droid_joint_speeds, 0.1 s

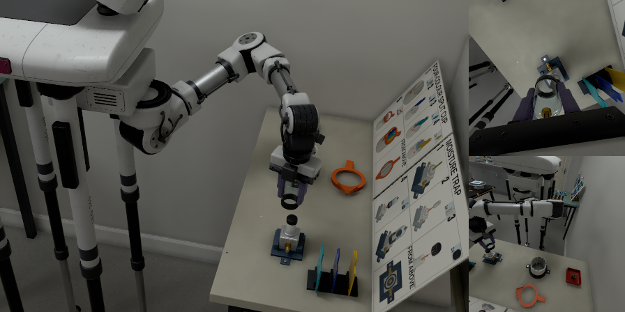R joints -56 108 78 123 -111 -91 -141, 621 -60 151, -1 1 -100, 95 -31 -1, 41. Torso joints 617. Base. Camera 635 -1119 1037, -12 80 -59, 98 18 4

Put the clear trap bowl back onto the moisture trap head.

[0.21, -0.06, 0.16, -0.10, 0.10, 0.06, 0.00, 0.72, 0.002, 0.000, 0.000, 0.00]
